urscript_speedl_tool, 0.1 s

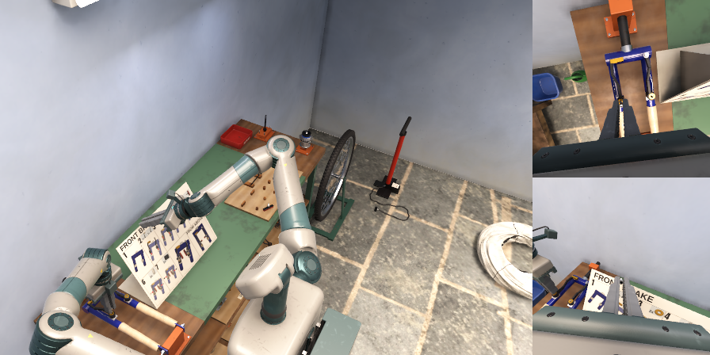R -362 1247 1148, -81 56 15, 18 0 98, 8. L -453 1420 907, 0 100 0, 48 0 88, 9. Base. Camera 1568, 4 66 75, 100 -6 0

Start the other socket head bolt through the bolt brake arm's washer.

speedl(in_tool([0.000, 0.000, 0.000, 0.00, 0.00, 0.00]), a=5) # right
rq_move(254) # right
speedl(in_tool([-0.001, -0.003, 0.015, 0.00, 0.00, 0.00]), a=5) # left
rq_move(254) # left
set_base([0.000, 0.000, 0.00])
